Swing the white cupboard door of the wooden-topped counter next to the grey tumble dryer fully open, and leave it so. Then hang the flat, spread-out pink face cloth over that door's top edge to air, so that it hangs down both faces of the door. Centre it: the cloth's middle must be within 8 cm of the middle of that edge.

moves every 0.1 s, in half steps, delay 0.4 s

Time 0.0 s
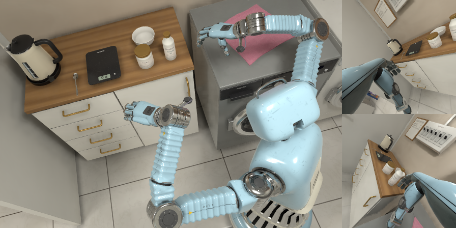C561 R516732455500600500415500552108t516523626i525655627m507655627r489656622l472656603e614719454 L448726370500600500585500448108t516477626i525345627m506345627r489344622l472344603e468714283

hold
R502492498e502492498 L502492498e497506507
R503476496e502482498 L505476497e492510519
R503462496e498476502 L504462499e491506527
R502464498e495474503 L500464500e495502528
R498476502e495480503 L498478502e494508521
R495494503e496494501 L498496502e494522523
Re498502502 L496504501
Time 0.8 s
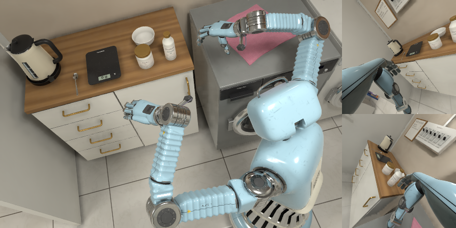C561 R516729455500600500415500552108t516523626i525655627m507655627r489656622l472656603e614717454 L449723370500600500585500448108t516477626i525345627m506345627r489344622l472344603e467715285

R500500500
hold
hold
R500500500 L505522515511498494500t500498500r500503500l500502501e501508486
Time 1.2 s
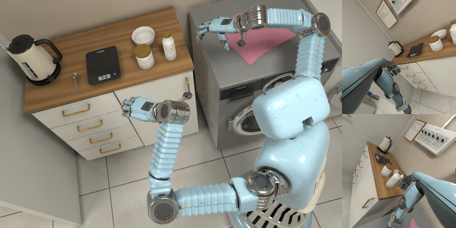C561 R516724455500600500415500552108t516523626i525655627m507655627r489656622l472656603e613713454 L448719370500600500585500448108t516477626i525345627m506345627r489344622l472344603e466717290

L510546532523496488500t500497501i500503501m500501500r500506500l500503503e500522480
L513560541527494485500t500496500i500505500m500505500r500504500l500502501
L514566545532492484500t500494501i500510500m500511500r500505500l500507502
L515568550534492484500t500493502i500505500m500505500r500505500l500506501
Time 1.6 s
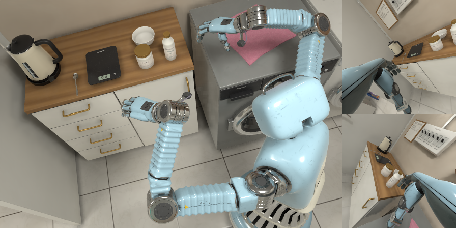C561 R516724455500600500415500552108t516523626i525655627m507655627r489656622l472656603e613713454 L448719370501600501585500448108t516477626i525345627m506345627r489344622l472344603e466717291

L515568550534494484500t500495501i500508500m500509500r500510500l500505500
L515570548534494482500t500494499i500504500m500505500r500505500l500504499
L515572548534494482500t500490499i500509500m500510500r500505500l500504500
L515572550534492482500t500491500i500504500m500505500r500505500l500505500
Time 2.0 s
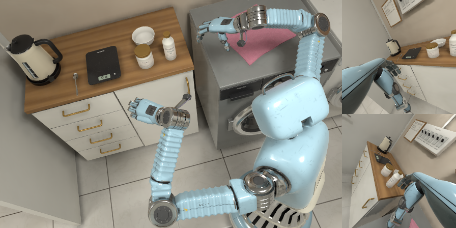C561 R516724455500600500415500552108t516523626i525655627m507655627r489656622l472656603e613714454 L452733381511597523588501453102t516471627i525353628m506353627r489351622l472352607e465726288

L515572550532492482500i500509500m500505500r500511500l500505500
L515572550532494484500t500494499i500504500m500505500r500505500l500504500
L515572548534492484500t500493500i500509500m500511500r500505500l500509500
L515574548534492484500t500490500i500504500m500505500r500505500l500504500e539594511
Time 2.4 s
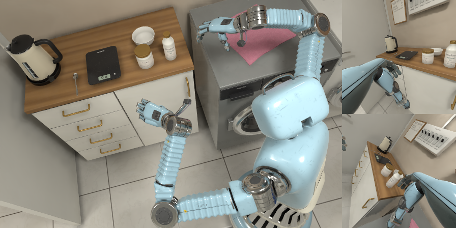C561 R516724455500600500415500552108t516523626i525655627m507655627r489656622l472656603e613714454 L455748393522585547590501457085t516463629i525361628m506362627r489359622l472358606e465742289

L517574550534492484500t500491500i500509500m500505500r500511500l500508499e546592515
L520576555532492484500t500496500i500505500m500505500r500505500l500504499
L523578559532492484500t500496500i500505500r500505500l500504500
L531578563527494487500t500496500i500505500m500505500r500505500l500505500
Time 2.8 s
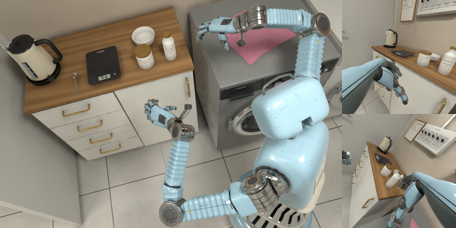C561 R516724455500600500415500552108t516523626i525655627m507655627r489656622l472656603e613714454 L459763405529567568593498462067t516454628i525370628m506371627r489368622l473367607e470762291

L537574564520494490500m500505500l500505500
L543568565514496492500t500496499i500505500m500505500r500505500l500505500e565558553
L547562564509498496500t500496499i500505500m500505500r500504500l500505500e559544554
L551556565504498499500t500496499e556536557
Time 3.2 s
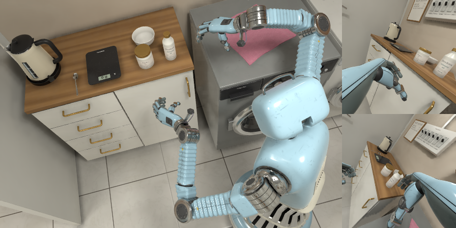C561 R516724455500600500415500552108t516523626i525655627m507655627r489656622l472656603e613713454 L463777417532548582594496466055t516447628i525376628m506376627r489376622l473372606e482783297

L553552563t500498500i500501500m500501500e554528557
L546546556t500494500i500504500m500503500e547518552
L537536544t500498500i500502500m500501500
L520520524t500495499i500503499m500502499
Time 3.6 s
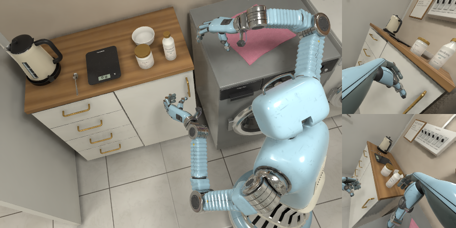C561 R516724455500600500415500552108t516523626i525655627m507655627r489656622l472656603e613713454 L474793433533535588594494467041t517440627i525383628m506383627r489383622l472380606e497797307

L507506507t499501500i500499500m501500500
L500500500i500498500m500499500
hold
Lt500501500
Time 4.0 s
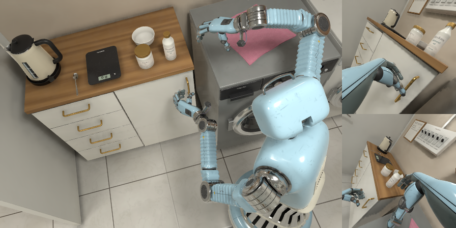C561 R516724455500600500415500552108t516523626i525655627m507655627r489656622l472656603e613713454 L483802444533535588594494467034t517436627i525386628m506385627r489383622l472381606e507801318

hold
L501500506i500501500r500502500l500502500
L500504520t500497500i500503500m500502500
L500506531t500499500i500501500m500501500r500503500l500503500
L502506533t501494499i500504499m500503500
L501506529t500500499i500501500m500501500r500502500l500502500
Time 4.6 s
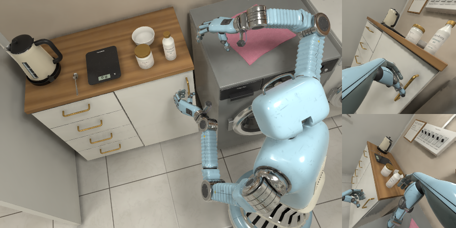C561 R516724455500600500415500552108t516523626i525655627m507655627r489656622l472656603e613714454 L483802445532536588594494468036t516437627i525385627m506384627r489384622l472381606e508801319

L501504529t500495499i500505500m500503500
L500504520t499500500i500500501
L502500509t500501500
Lt500502500
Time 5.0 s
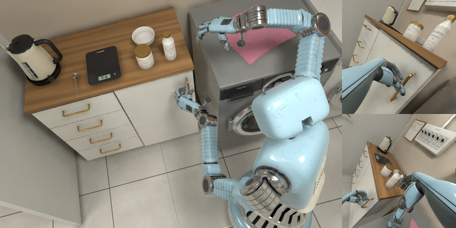C561 R516724455500600500415500552108t516523626i525655627m507655627r489656622l472656603e613713454 L483803450533536588594494468032t516434627i525387627m506386627r489386622l472384606e509800324

hold
Lt500496502i500505500m500505500r500505500l500505500
Lt500495500
Lt500494499i500505499m500505500r500505500l500505500
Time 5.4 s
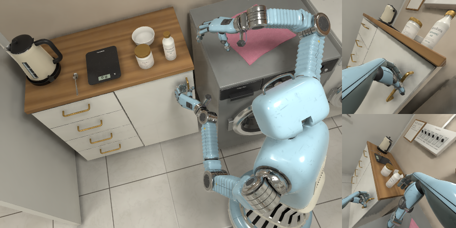C561 R516724455500600500415500552108t516523626i525655627m507655627r489656622l472656603e613713454 L483804455532536588594494468028t516433626i525389628m506389627r489387622l472385606e511799329

Li500505500m500505500r500505500l500505500
Li500505500m500505500r500505500l500505500
Li500505500m500505500r500505500l500505500
Li500505500m500499500r500505500l500505500
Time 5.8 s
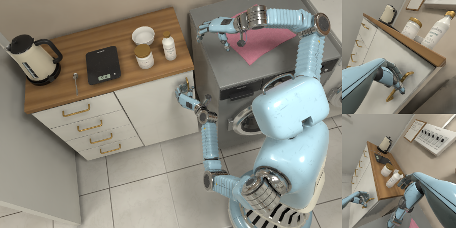C561 R516724455500600500415500552108t516523626i525655627m507655627r489656622l472656603e613713454 L483804455532536588594494468021t516430628i525393628m506392627r489391622l472389606e511799329

Lt500495500i500505500m500499500r500505500l500505500
Lt500495500i500505500r500505500l500505500
Lt500497500i500499500r499500500l500505500
Lt500505501i500502499m500501500r500501500l500502500
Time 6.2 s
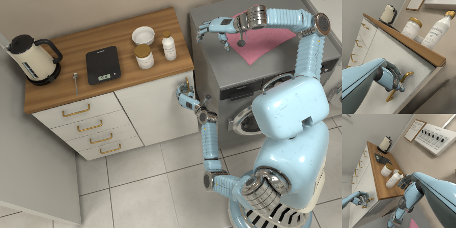C561 R516724455500600500415500552108t516523626i525655627m507655627r489656622l472656603e613713454 L483804455532536588594494468010t516424627i525399628m506397627r489397622l472395606e511799329

Lt500499499i499505498m500503499r500502499
L500500500t501492497i498509497m500504499
Lt501489496i498509497m500504499r500503499
Lt501489495i498512497m500507499l500502500
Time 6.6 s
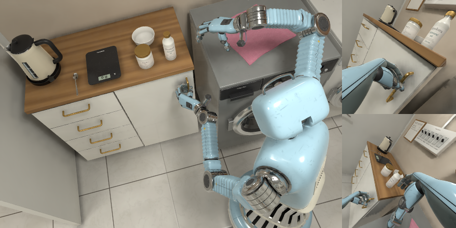C561 R516724455500600500415500552108t516523626i525655627m507655627r489656622l472656603e613713454 L483804455532536588594494468007t516423627i525402628m506396627r488400623l472402606e511799329

Lt501489494l500504500
L502498488i499509498
L504498470e489506471
L502498445498502500500t502491496i499504498m500505498e481510448
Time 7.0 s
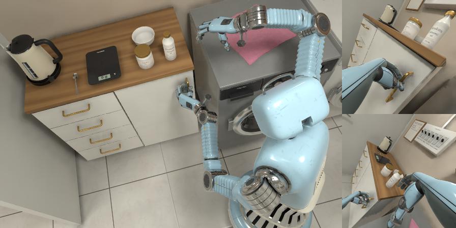C561 R516724455500600500415500552108t516523626i525655627m507655627r489656622l472656603e613713454 L483804455532536588594494468003t516422626i524405627m506399627r489401622l472402606e511799329

R500498498 L501498421498504500500e480514423
R500498498 L496498404498506500500t502492497i499505498
L491498395498506500500
L486498393498506500500
